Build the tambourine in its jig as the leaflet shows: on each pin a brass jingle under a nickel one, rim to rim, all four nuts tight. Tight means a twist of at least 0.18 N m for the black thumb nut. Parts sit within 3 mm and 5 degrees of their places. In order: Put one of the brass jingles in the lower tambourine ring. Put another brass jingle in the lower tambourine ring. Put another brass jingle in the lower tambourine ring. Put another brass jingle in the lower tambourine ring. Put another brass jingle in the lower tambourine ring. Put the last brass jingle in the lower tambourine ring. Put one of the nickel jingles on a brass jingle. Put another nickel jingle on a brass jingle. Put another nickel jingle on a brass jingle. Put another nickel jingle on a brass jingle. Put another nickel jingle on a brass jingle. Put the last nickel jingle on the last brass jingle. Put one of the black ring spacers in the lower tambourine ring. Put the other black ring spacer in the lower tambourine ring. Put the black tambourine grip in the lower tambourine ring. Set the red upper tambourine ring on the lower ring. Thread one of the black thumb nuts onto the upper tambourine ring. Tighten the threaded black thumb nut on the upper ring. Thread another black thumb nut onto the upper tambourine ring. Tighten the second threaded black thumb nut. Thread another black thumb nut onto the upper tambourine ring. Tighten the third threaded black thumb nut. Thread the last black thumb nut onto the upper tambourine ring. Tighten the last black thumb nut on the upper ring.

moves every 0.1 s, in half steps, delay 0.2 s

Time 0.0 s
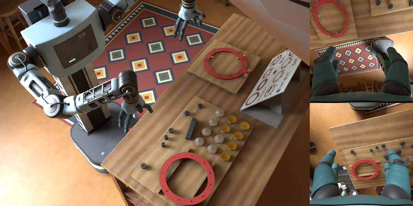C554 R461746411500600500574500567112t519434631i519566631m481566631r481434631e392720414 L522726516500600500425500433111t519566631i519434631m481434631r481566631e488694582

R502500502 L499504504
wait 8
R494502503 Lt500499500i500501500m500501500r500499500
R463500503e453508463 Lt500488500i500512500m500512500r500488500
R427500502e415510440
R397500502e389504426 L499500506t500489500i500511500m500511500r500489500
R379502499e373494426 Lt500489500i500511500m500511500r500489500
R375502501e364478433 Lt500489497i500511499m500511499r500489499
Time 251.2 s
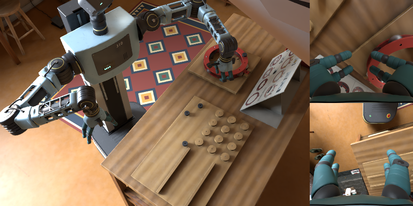C554 R422757406500600500579500561112t519434631i519566631m481566631r481434631e347722403 L563789492500600500474500597035t519525609i519474610m481474610r481526610e534731566

L396532407498414500500
L405550414498416500500
L426568435498424500500
L449574459498436500500
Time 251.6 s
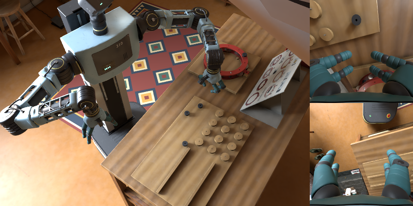C554 R422757406500600500579500561112t519434631i519566631m481566631r481434631e347722403 L547791476501600500434500575035t519525609i519474610m481474610r481526610e536743554

L470558480498458500500
hold
hold
hold
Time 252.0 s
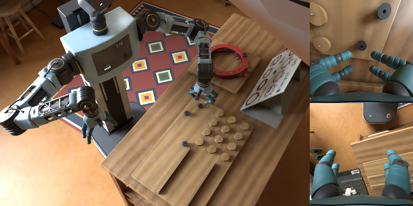C554 R422757406500600500579500561112t519434631i519566631m481566631r481434631e347722403 L537801467501600500411500547035t519525609i519474610m481474610r481526610e535752546

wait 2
L499502504
hold
L499506504
L500510502
L498512502
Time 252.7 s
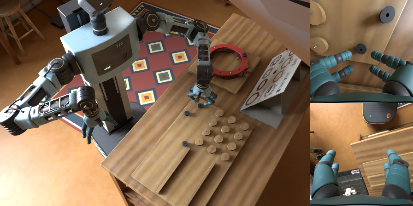C554 R422757406500600500579500561112t519434631i519566631m481566631r481434631e347722403 L536803467501600500410501543035t519525609i519474610m481474610r481526610e535753546

L498510502
hold
hold
hold
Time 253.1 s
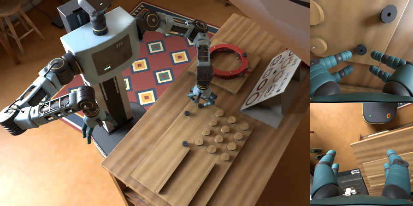C554 R422757406500600500579500561112t519434631i519566631m481566631r481434631e347722403 L536804467501600500410501543035t519525609i519474610m481474610r481526610e534753546

hold
hold
hold
L501502504
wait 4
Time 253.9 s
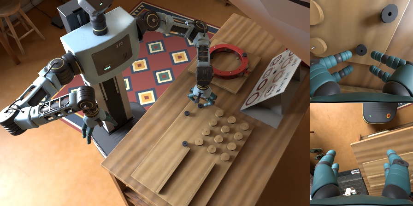C554 R422757406500600500579500561112t519434631i519566631m481566631r481434631e347722403 L537804467501600500410501544035t519525609i519474610m481474610r481526610e534753546

L499506504500504500500
L499514504500508500500
L499524504500508500500
L499530504
L497528504
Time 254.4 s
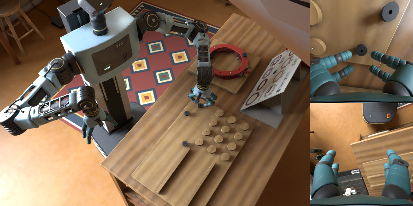C554 R422757406500600500579500561112t519434631i519566631m481566631r481434631e347722403 L537805467501600500411501546035t519525609i519474610m481474610r481526610e534754546

L498522502
hold
hold
hold
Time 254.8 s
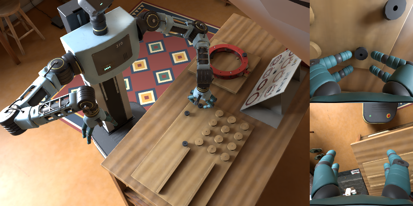C554 R422757406500600500579500561112t519434631i519566631m481566631r481434631e347722403 L537809467501600500412501547035t519525609i519474610m481474610r481526610e534755546

L499502504
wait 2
Lt500495500i500504499m500504499r500496499
hold
Lt500495500r500496500
Lt500496500i500506500m500505500r500495500
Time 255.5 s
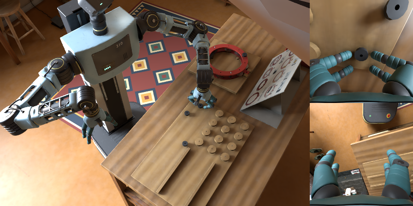C554 R422757406500600500579500561112t519434631i519566631m481566631r481434631e347722403 L537810467501600500412501547033t519524609i519475610m481475610r481525610e534755546

Lt500499499i500501499m500501499r500499499
Lt500498498i500504498m500504498r500497498
Lt500496497i500506496m500505497r500495497
Lt500495498i500507496m500507497r500493497
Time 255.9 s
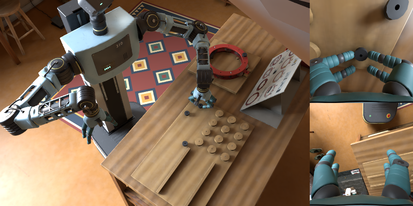C554 R422757406500600500579500561112t519434631i519566631m481566631r481434631e347722403 L537810467501600500412501547023t519519609i519479610m481480609r481520609e534755546

L498486502498496500500i500506497m500505498
L497462504498486500500i500506497
L500430514500462500500t500496498i500507497
L504402533500432500500i500506497
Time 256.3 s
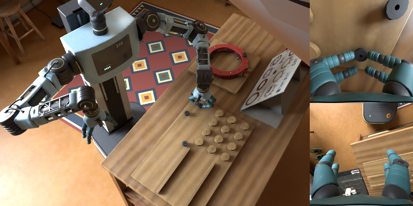C554 R422757406500600500579500561112t519434631i519566631m481566631r481434631e347722403 L537810467501600500412501547020t519517608i519481608m481485606r481514606e534755546

L507398564500404500500t500497499i500505498m500500501r500501501
L511412598500388500500m500499501
L515440627500380502500e496408604
L518466648502378502500i500504498m500498501r500502501e483362623
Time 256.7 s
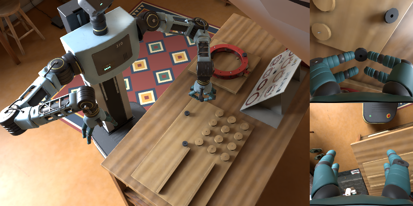C554 R422757406500600500579500561112t519434631i519566631m481566631r481434631e347722403 L537797471501600499402501520020t519517608i519481608m481486606r481513606e535751550

L519484656502378502500t500498499i500504499e468308615
L517492656502378500500i500503499e447284590
L517496656502378500500
L519496656500376500500i500504498
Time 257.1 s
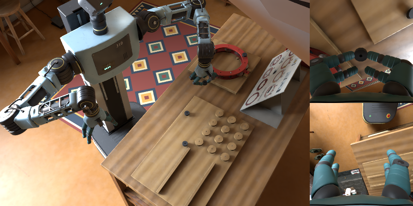C554 R422757406500600500579500561112t519434631i519566631m481566631r481434631e347722403 L540790491501600499410501457021t519517609i519480609m481485607r481515607e532729570

L519500658500376500500
L521504658500376500500i500505498
L516512646500384500500
L515522625500396500500
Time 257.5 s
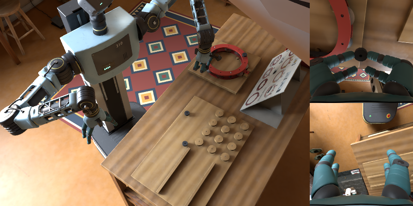C554 R422757406500600500579500561112t519434631i519566631m481566631r481434631e347722403 L543789514501600500455501411021t519517609i519480609m481484607r481516607e518696579

L509526592502422500500t500497499
L504520557502452500500
hold
hold
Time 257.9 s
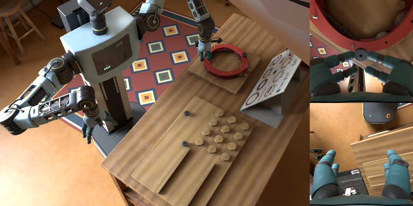C554 R422757406500600500579500561112t519434631i519566631m481566631r481434631e347722403 L545792534500600500511500401021t519518609i519481609m481484607r481516607e507687582

Lt500498499i500504498
hold
Lm500499500
L500502502i500503498
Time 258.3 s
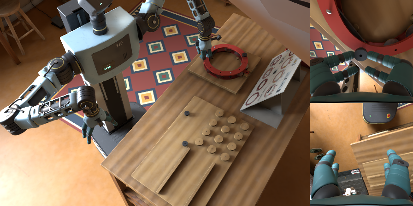C554 R422757406500600500579500561112t519434631i519566631m481566631r481434631e347722403 L546793537500600500521500402021t519517609i519480609m481484607r481516607e506686582

L500508502
L500514502i500504498
L500520502
L498522502m500501500
L498520502i500505497
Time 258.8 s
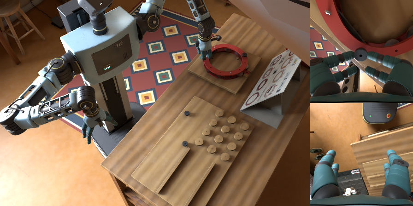C554 R422757406500600500579500561112t519434631i519566631m481566631r481434631e347722403 L546794537500600501521501402021t519517609i519480609m481483607r481516607e507687582

L497514504
hold
hold
hold
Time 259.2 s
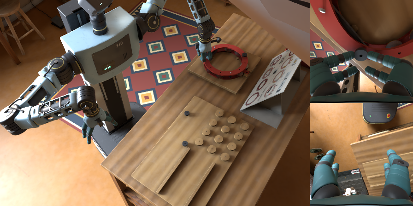C554 R422757406500600500579500561112t519434631i519566631m481566631r481434631e347722403 L546797537500600501521501402021t519518609i519481609m481484607r481516607e509688581

L497502510500550500500t500498499i500503499
L498502518500598500500t500499500i500501500
L501500524500640500500
L505500525500656500500i500501500
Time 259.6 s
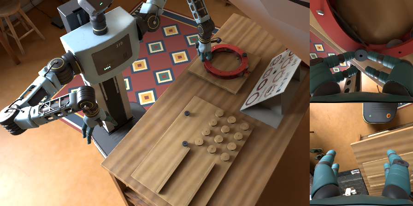C554 R422757406500600500579500561112t519434631i519566631m481566631r481434631e347722403 L546797538500600501511501401021t519518609i519481609m481484607r481516607e509688581

L509502523500662500500
L513502522500662500500t500499500
L518502519500664500500
L520502513500664500500i500502499
